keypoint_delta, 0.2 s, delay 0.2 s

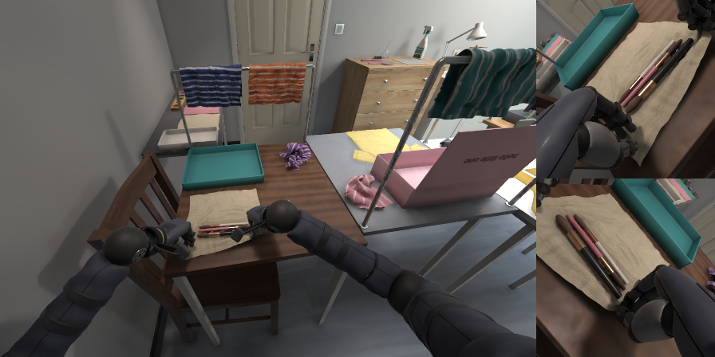R -34 549 391, -2 100 2, -48 -3 88, 0, tips 18 50 119, 17 61 125, 5 42 123, -12 48 122, -28 50 109. L -238 545 344, 1 100 8, -20 8 -98, 7, tips 15 -36 124, 22 -58 126, 4 -57 125, -12 -58 121, -28 -60 110. Base. Head -9 40. Camera 1359, 0 64 77, 100 0 0

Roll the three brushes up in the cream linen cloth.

R500489504t502524485i503478491m500493496r500500500l500500500 L504491496497502476505500517t500510500i499491499m500490500r500490500l500490499
